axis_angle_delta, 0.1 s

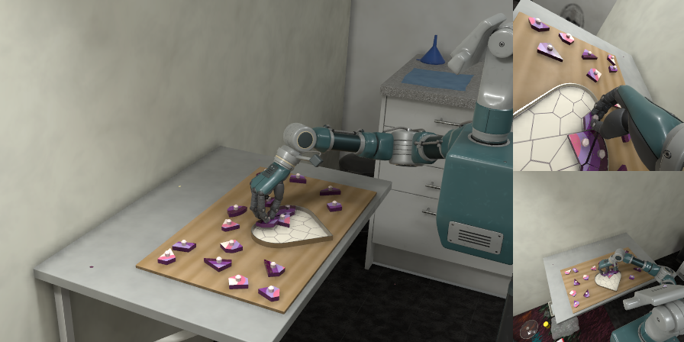R 546 -73 45, -2 1 -100, 52 85 0, 6, tips 15 37 124, 24 57 125, 6 57 125, -10 42 57, -22 42 51. Base. Camera -103 1299 849, 41 -82 -41, -89 -45 2

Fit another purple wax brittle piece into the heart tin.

position: 0.0 -0.1 -0.5; rotation: -0.10 -0.71 -0.70 0.1; gripper: 0.0; thumb: 0.1 0.8 -0.2; index: -0.1 -0.3 -0.1; middle: 0.0 -0.4 -0.2; ring: 0.0 0.0 0.0; little: 0.1 -0.1 0.1
base: 0.0 0.0 0.0
